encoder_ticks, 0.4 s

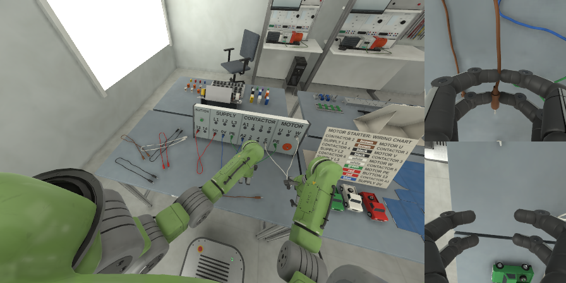R joints 16 -23 63 70 123 144 98, 435 -303 962, -1 0 -100, 99 15 -1, 46, tips 18 -31 131, 18 31 131, -18 31 131, -18 -31 131. L joints -32 3 52 45 43 -123 -98, 485 -59 930, 1 -1 -100, 99 13 1, 0, tips 18 12 129, 18 -2 128, -18 -11 132, -18 12 132. Torso joints 815. Base. Head 14 50. Camera 107 17 1657, 62 16 -77, 25 -97 0
2232,1789,2764,2849,3446,3684,3167,46,18,-31,131,18,31,131,-18,31,131,-18,-31,131,1681,2081,2636,2564,2532,650,937,0,18,12,129,18,-2,128,-18,-11,132,-18,12,132,815,0,0,2048,2212,2619

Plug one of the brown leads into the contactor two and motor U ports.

2060,1780,2693,2920,3467,3663,3293,46,18,-31,131,18,31,131,-18,31,131,-18,-31,130,1804,1935,2772,2644,2612,522,896,0,18,5,126,18,9,122,-18,9,121,-18,-10,120,815,0,0,2048,2212,2619
